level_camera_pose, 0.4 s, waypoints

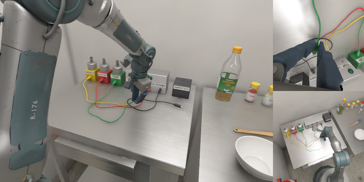R -3 420 647, -10 97 24, -56 -25 79, 10. Base. Camera 481, 0 50 86, 100 0 0
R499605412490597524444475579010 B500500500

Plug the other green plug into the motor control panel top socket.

R487606434483598513414479547000
